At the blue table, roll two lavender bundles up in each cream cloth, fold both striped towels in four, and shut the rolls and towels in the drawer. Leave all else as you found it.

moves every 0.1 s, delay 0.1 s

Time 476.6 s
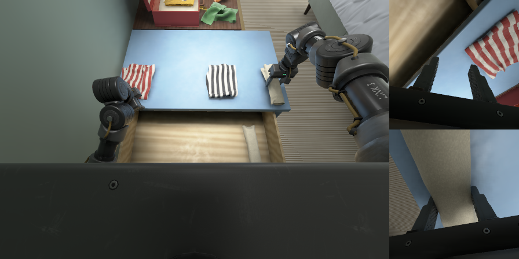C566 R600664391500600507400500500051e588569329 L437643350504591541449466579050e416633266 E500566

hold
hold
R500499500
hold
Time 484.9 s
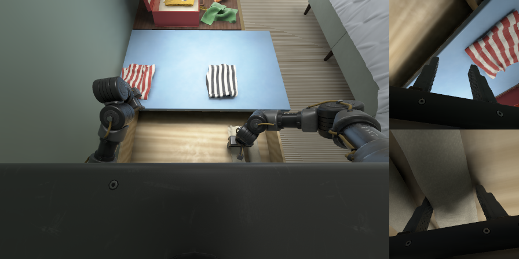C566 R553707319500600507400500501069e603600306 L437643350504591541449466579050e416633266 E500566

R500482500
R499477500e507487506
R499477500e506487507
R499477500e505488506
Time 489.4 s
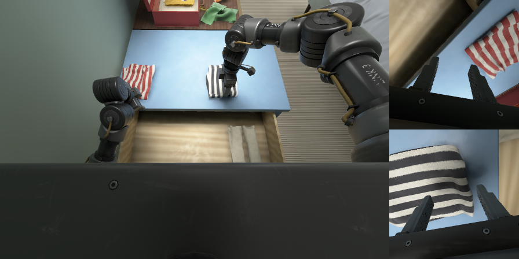C566 R535658378500600505500505400069e570559335 L437643350504591541449466579050e416633266 E500566

R499516500
R500512500
R500509499
R500508500
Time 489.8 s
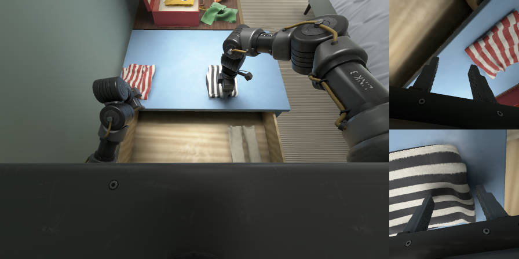C566 R534664378500600505500505400069e569563335 L437643350504591541449466579050e416633266 E500566

R500508500
R500508500
R500505500
hold
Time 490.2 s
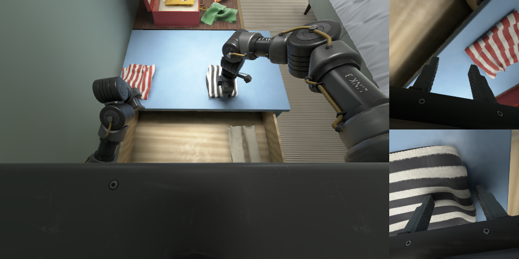C566 R535667378500600505499505400069e567566334 L437643350504591541449466579050e416633266 E500566

hold
hold
R500500500500500500490
hold
hold
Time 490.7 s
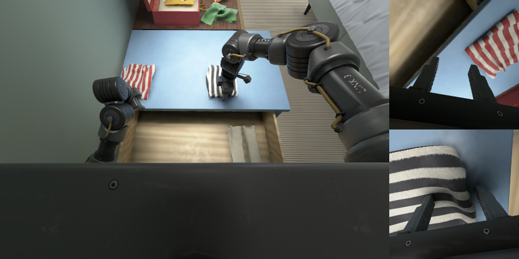C566 R535667378500600506499506400059e567565334 L437643350504591541449466579050e416633266 E500566

hold
R500500499500500500490
hold
hold
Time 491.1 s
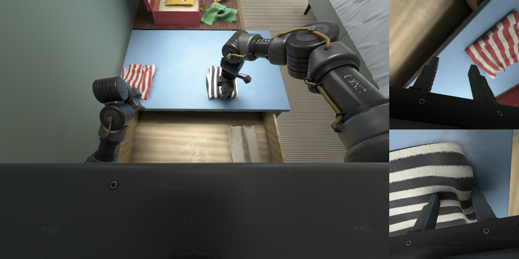C566 R535667378500600506499506400050e567565334 L437643350504591541449466579050e416633266 E500566

R500500500
R500500500499500500490
hold
R500500500500500500500
hold
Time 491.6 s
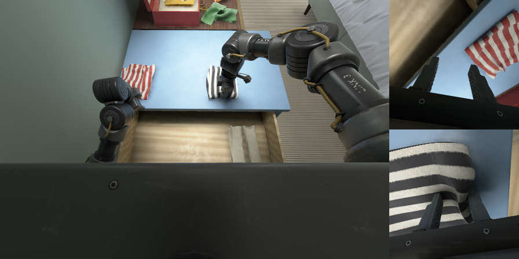C566 R535667378500600505499505400040e567565334 L437643350504591541449466579050e416633266 E500566

hold
hold
R500500500500500500490
hold
hold
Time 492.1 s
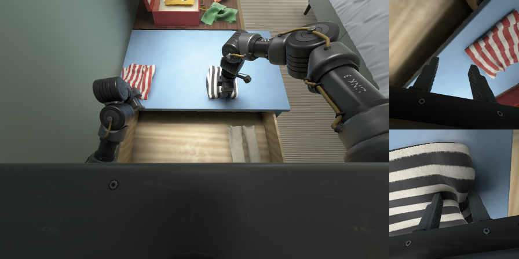C566 R535667378500600505499505400040e567565334 L437643350504591541449466579050e416633266 E500566

hold
hold
hold
R500499499500500500490
hold
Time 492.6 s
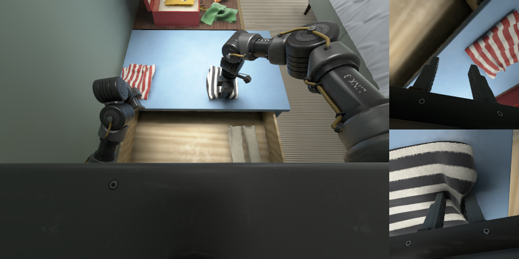C566 R535667378500600505499505400030e567565334 L437643350504591541449466579050e416633266 E500566

hold
hold
R500500500500500500490
hold
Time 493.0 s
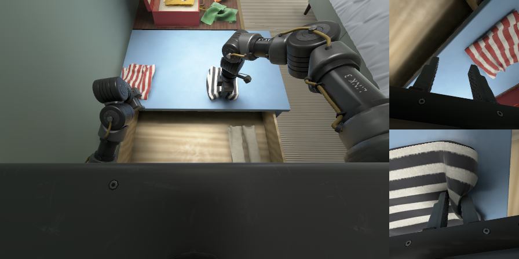C566 R534667378500600506499506400020e568565334 L437643350504591541449466579050e416633266 E500566

hold
hold
R500500500500500500495
R500500500500500500495
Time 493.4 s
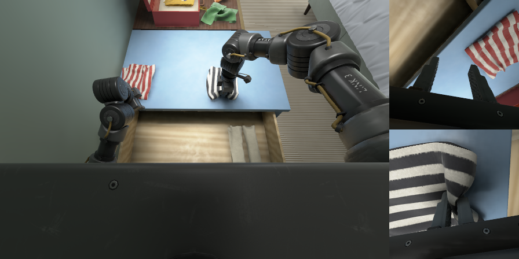C566 R534667378500600506499506400006e568565334 L437643350504591541449466579050e416633266 E500566

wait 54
R500494499
R500486499
R500481499500500500490
R501481497
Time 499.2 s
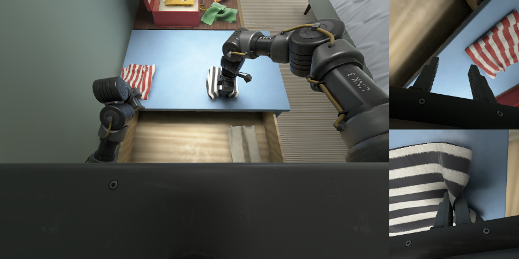C566 R534663378500600506499506400006e570562335 L437643350504591541449466579050e416633266 E500566

R500481495
R500480493e510483502
R500479488499498501500
R499476483499495501500
